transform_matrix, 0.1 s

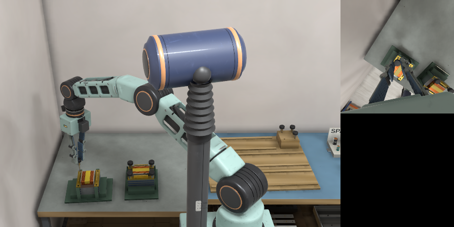R 464 511 132, -2 5 -100, 76 -65 -5, 21. Base. Camera -963 244 1170, 85 -4 -52, -6 -100 -1
matrix: 0.647 0.762 -0.022 0.464 0.762 -0.645 0.051 0.511 0.024 -0.050 -0.998 0.132; gripper: 0.021
base: 0.000 0.000 0.000

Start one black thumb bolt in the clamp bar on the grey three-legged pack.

matrix: 0.647 0.762 -0.020 0.464 0.762 -0.645 0.050 0.511 0.025 -0.048 -0.999 0.127; gripper: 0.012
